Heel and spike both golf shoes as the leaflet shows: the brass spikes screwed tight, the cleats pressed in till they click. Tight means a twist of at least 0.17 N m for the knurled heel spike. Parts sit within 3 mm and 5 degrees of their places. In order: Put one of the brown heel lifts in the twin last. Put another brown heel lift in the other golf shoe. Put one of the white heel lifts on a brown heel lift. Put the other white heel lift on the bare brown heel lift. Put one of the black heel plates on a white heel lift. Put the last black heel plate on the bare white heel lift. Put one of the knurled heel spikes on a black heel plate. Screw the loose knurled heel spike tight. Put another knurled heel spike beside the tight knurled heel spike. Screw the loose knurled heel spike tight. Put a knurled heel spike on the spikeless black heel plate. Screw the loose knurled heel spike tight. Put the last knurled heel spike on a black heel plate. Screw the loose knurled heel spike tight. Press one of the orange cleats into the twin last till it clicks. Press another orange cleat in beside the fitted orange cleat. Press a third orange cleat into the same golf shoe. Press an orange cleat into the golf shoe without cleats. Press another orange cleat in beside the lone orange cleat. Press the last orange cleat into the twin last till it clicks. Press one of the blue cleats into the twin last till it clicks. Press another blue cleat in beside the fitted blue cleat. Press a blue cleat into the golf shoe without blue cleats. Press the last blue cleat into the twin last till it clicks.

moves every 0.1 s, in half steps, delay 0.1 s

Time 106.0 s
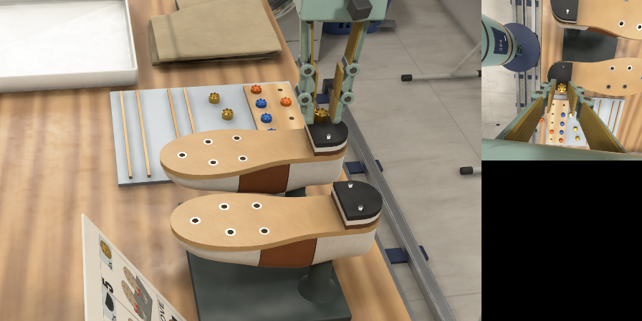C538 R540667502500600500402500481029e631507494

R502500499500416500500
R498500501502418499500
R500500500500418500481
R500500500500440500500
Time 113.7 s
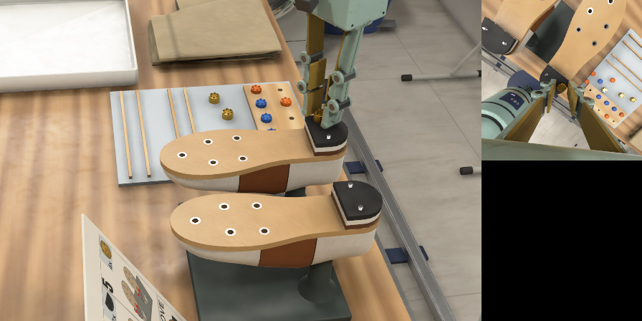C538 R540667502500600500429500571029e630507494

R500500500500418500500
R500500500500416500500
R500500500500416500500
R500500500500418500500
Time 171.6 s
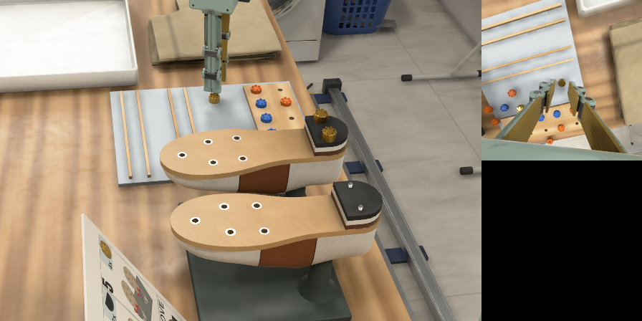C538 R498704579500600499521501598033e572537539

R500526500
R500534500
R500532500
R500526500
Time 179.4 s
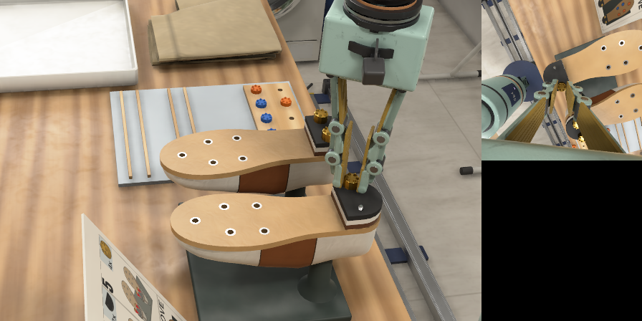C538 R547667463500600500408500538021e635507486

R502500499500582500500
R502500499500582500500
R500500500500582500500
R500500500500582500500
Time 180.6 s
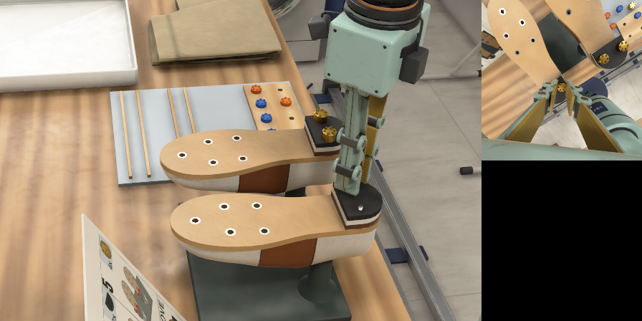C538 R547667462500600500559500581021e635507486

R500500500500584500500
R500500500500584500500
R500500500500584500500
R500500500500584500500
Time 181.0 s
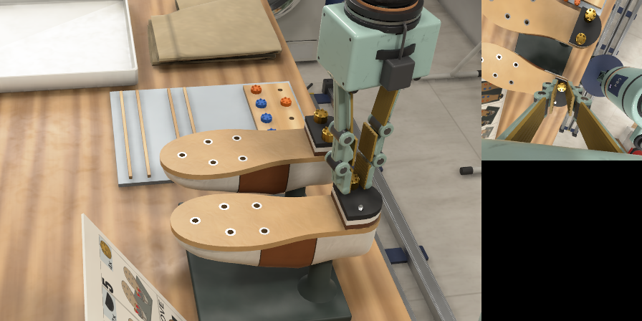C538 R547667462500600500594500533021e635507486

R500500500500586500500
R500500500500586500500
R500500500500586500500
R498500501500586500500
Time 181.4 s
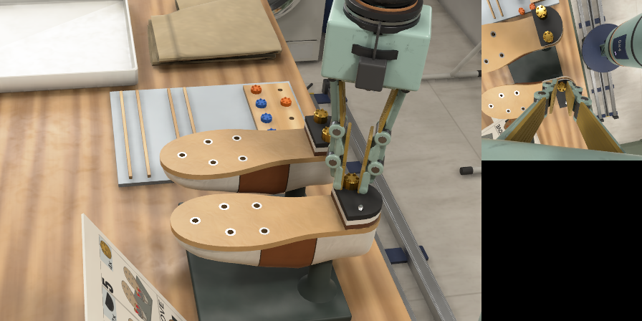C538 R547667462500600500596500472021e635507486

R498500501500586500500
R500502500500584500510
R500502500500558500508
R500502500500526500500
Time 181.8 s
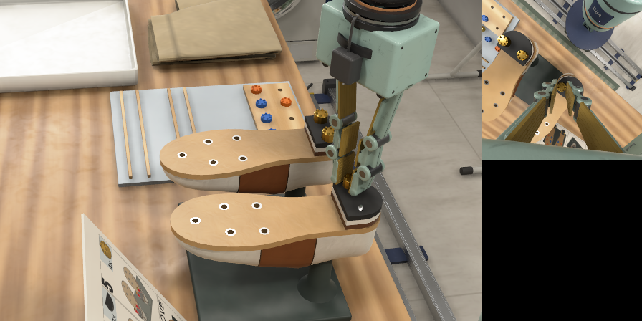C538 R547667462500600500562500421021e634507486

hold
R500500500500496500500
R500498500500472500500
R501498502500440500500
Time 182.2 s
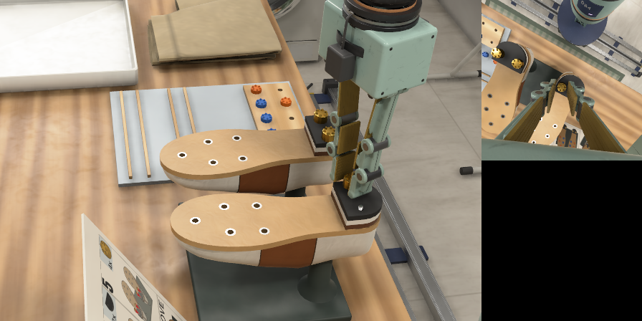C538 R547667462500600500553500415029e634507486

R501498502500420500500
R500500500500416500500
R500500500500416500500
R500500500500416500500
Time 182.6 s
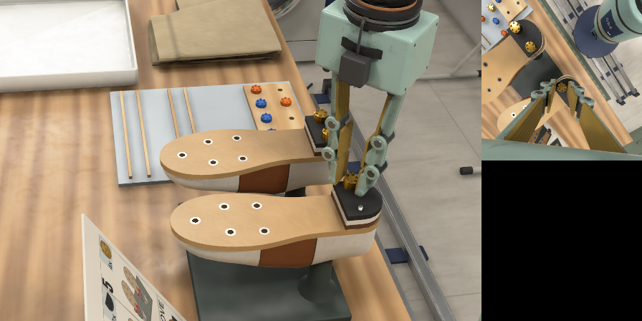C538 R547667462500600500587500451029e635507486

R500500500500418500500
R500500500500418500500
R500500500500416500500
R500500500500416500500
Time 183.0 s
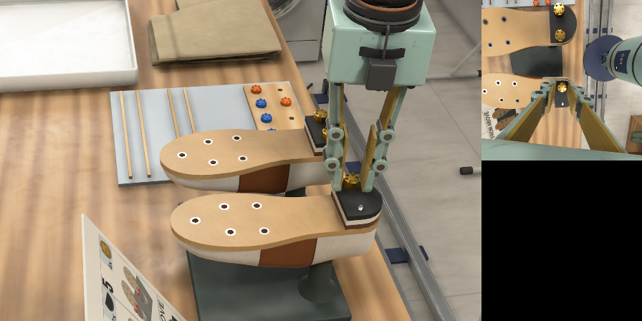C538 R547667462500600500600500509029e635507486

R500500500500418500500
R500500500500418500500
R500500500500418500500
R500500500500416500500
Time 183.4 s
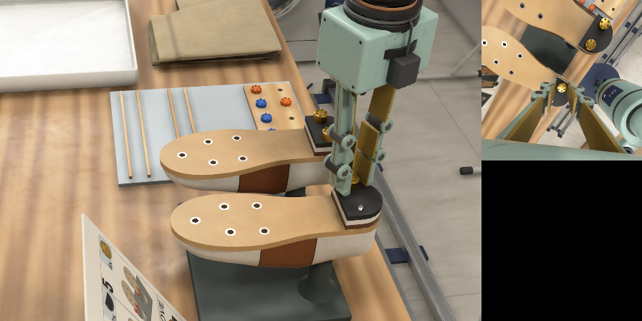C538 R547667462500600500577500564029e635507486

R500500500500418500500
R500500500500418500500
R500500500500418500500
R500500500501416502500
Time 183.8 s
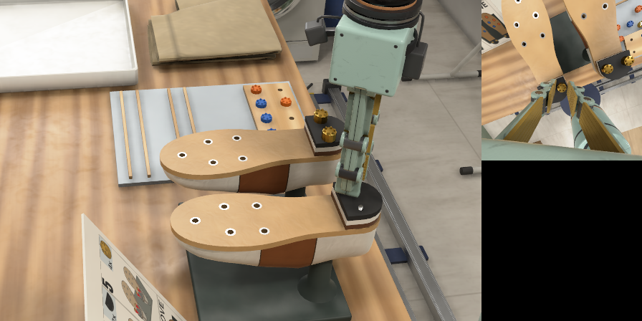C538 R547667462500600499527501596029e635507486

R500500500501416502500
R502500499502416499500
R500500500502418499500
R500500500500418500500
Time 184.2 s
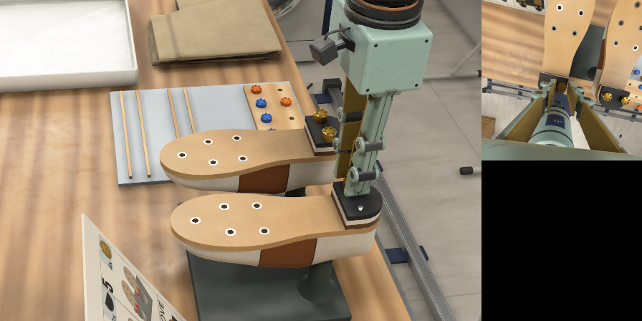C538 R547667462500600500467500594029e635507486

R501500502500418500500
R500500500500418500500
R500500500500418500500
R500500500500418500500
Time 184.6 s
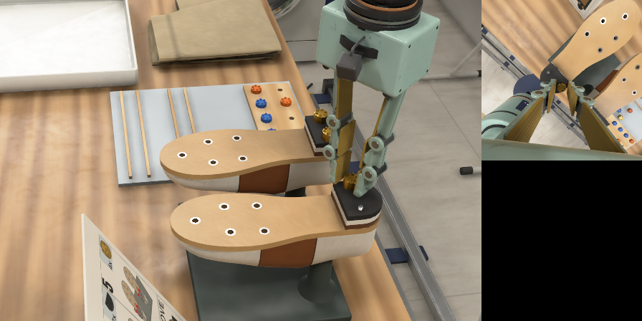C538 R547667462500600500419500559029e635507486

R500500500500418500500
R500500500500418500500
R500500500500418500500
R500500500500416500500
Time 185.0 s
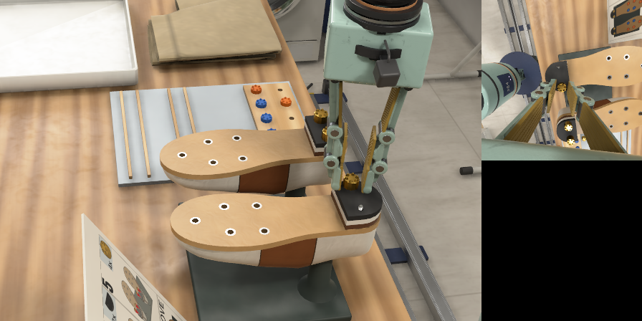C538 R547667462500600500400500503029e635507486

R500500500500416500500
R500500500500416500500
R500500500500418500500
R500500500500418500500
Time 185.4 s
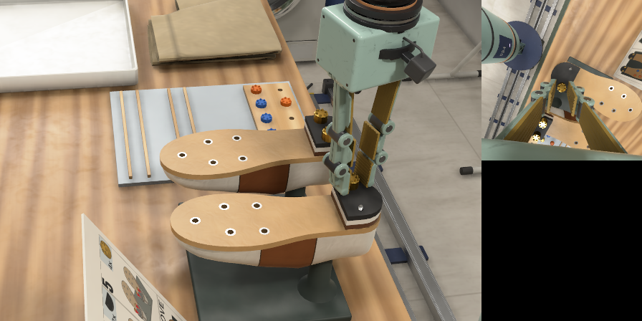C538 R547667462500600500416500445029e634507486

R500500500501418502481
R500500500500440500500
R500500500500474500500
hold
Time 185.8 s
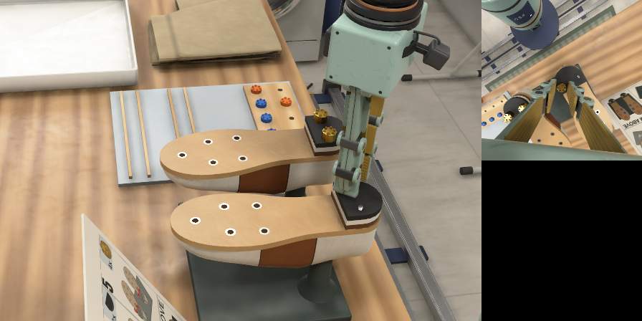C538 R547667462500600500457500410027e635507486

hold
hold
hold
hold
R500500500500534500500
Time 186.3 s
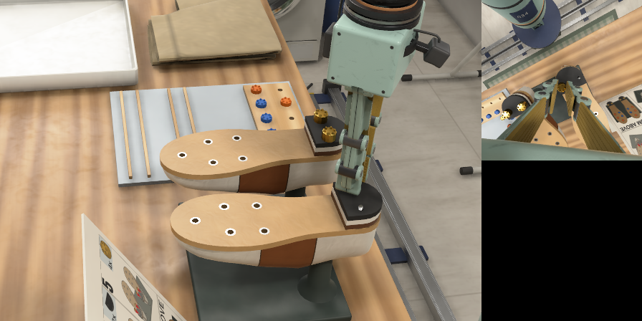C538 R547667462500600500459500409020e635507486

R500500500500568500500
R500500500500584500500
R498500501500582500500
R500500500500582500500
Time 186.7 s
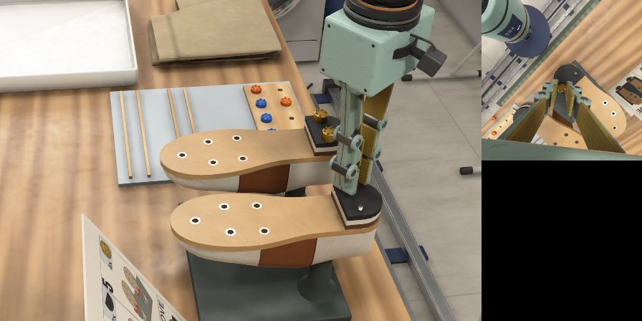C538 R547667462500600500427500431020e635507486

R500500500500582500500
R500500500500584500500
R500500500500584500500
R500500500500584500500
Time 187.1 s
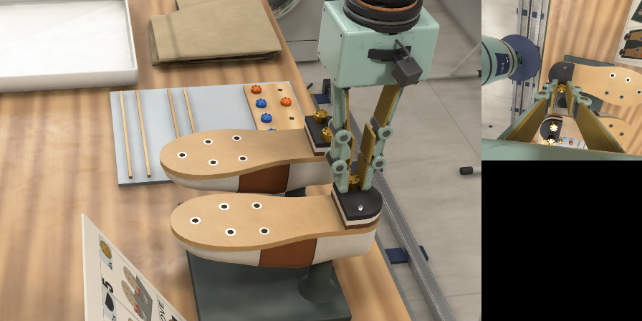C538 R547667462500600500401500484020e634507486

R500500500500582500500
R501500502500582500500
R501500502500584500500
R501500502500584500500
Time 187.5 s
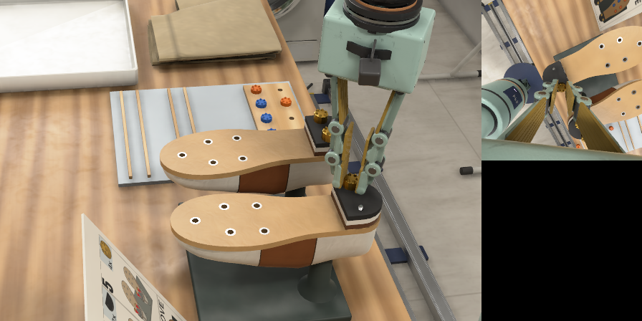C538 R547667462500600500410500543020e634507486

R500500500500582500500
R500500500500582500500
R500500500500584500500
R500500500500584500500
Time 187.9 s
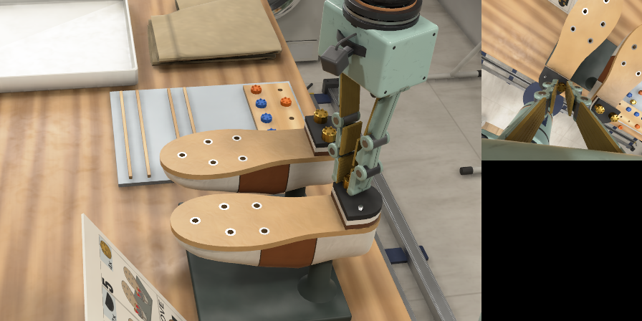C538 R547667462500600500450500587020e634507486

R500500500500584500500
R500500500500582500500
R500500500500582500500
R500500500500582500500
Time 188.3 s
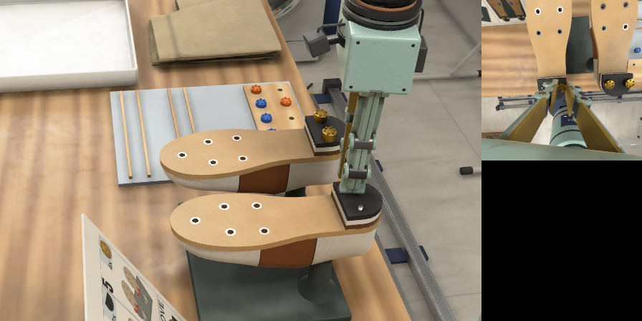C538 R547667462500600500509500600020e634507486

R500500500500582500500
R500500500500584500500
R500500500500584500500
R500500500500582500500
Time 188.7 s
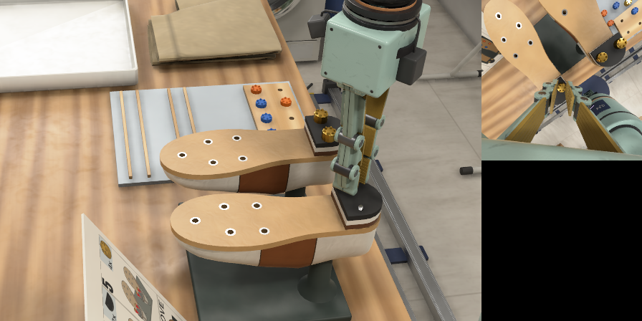C538 R547667462500600500564500577020e634507486

R500502500500582500500
R500502500500584500500
R500502500500584500500
R500502500500582500500
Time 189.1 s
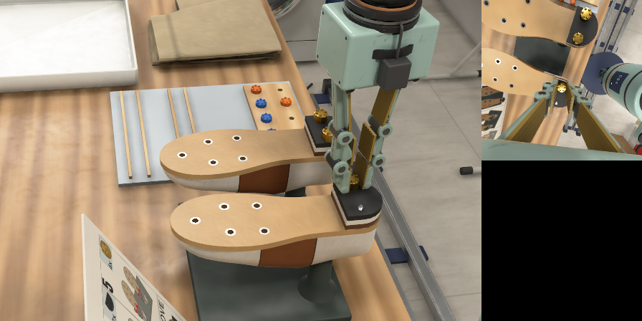C538 R547667462500600500596500527020e634507486

R500502500500582500500
R500502500500584500500
R500502500500584500500
R500502500500582500500
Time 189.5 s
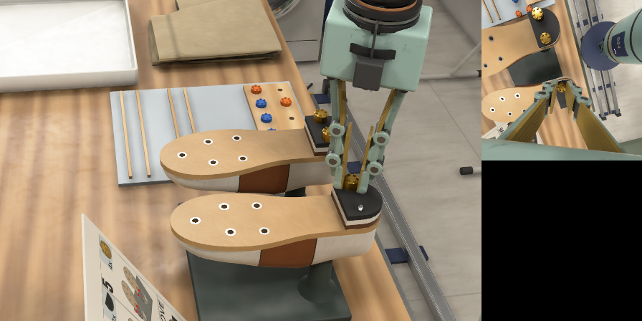C538 R547667462500600500595500467020e634507486

R500502500500582500500
R500502500500578500510
R500502500500554500509
hold
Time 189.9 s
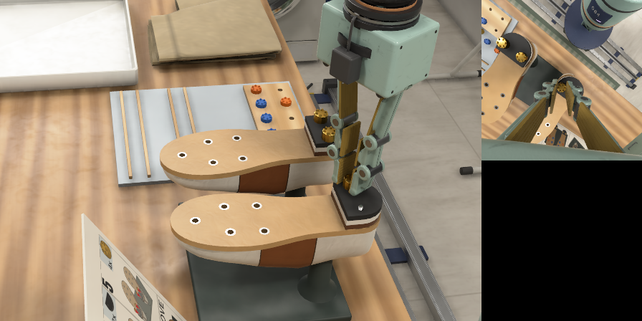C538 R547667462500600500560500420020e634507486

hold
R500500500500496500500
R500498500500470500500
R500500500500438500500
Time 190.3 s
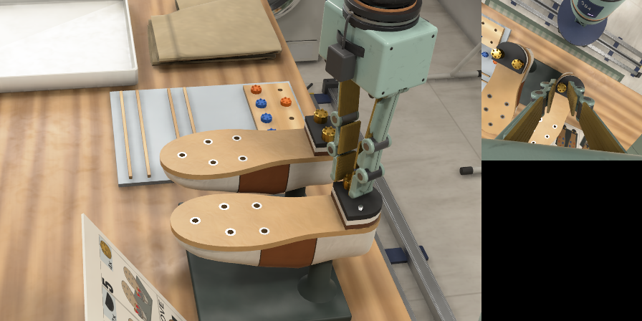C538 R547667462500600500553500415029e634507486

R500500500500418500500
R500500500500416500500
R500500500500416500500
R500500500500416500500
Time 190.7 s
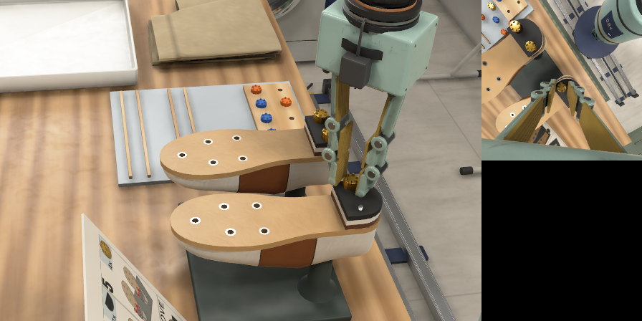C538 R547667462500600500588500452029e634507486

R500500500500416500500
R500500500500418500500
R500500500500418500500
R500500500500416500500
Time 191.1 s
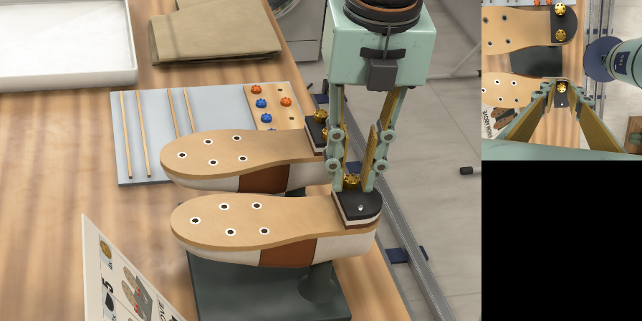C538 R547667462500600500599500510029e634507486

R500500500500418500500
R500500500500418500500
R500500500500416500500
R500500500500416500500
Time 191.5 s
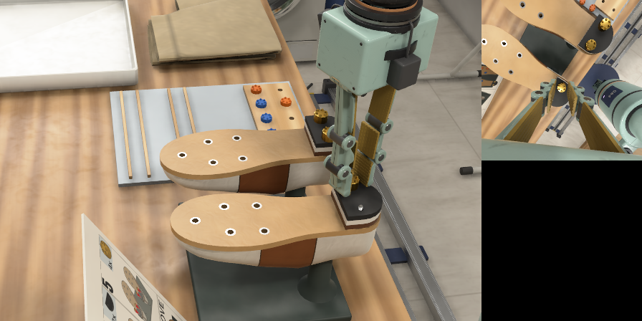C538 R547667462500600500576500565029e634507486

R500500500500416500500
R500500500500418500500
R500500500500418500500
R500500500500418500500
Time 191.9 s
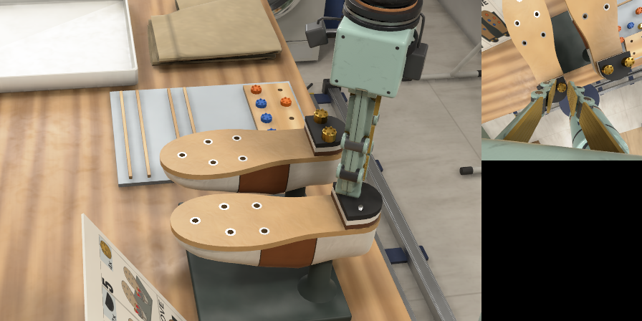C538 R547667462500600500525500597029e635507486

R500500500500418500500
R500500500500418500500
R500500500500416500500
R500500500500416500500
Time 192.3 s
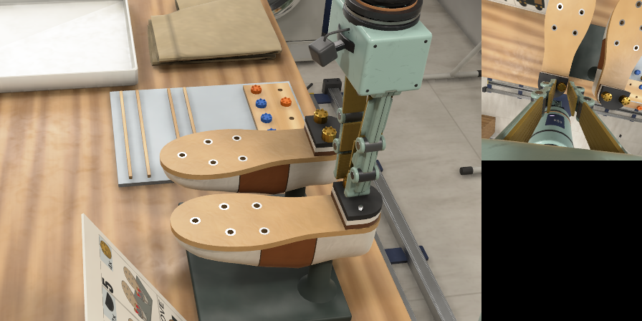C538 R547667462500600500466500594029e634507486

R500500500501416502500
R500500500501418502500
R500500500500418500500
R500500500500418500500
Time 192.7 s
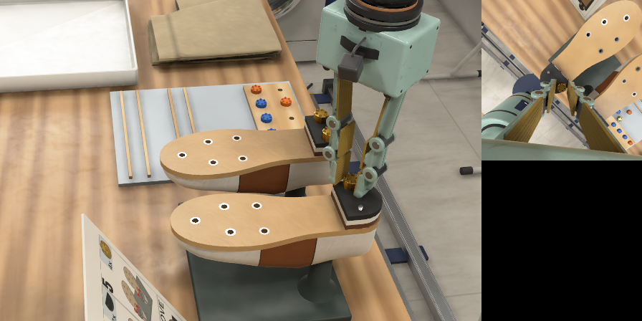C538 R547667462500600500418500558029e635507486

R500500500500418500500
R500500500500418500500
R498500501500416500500
R500500500500418500500
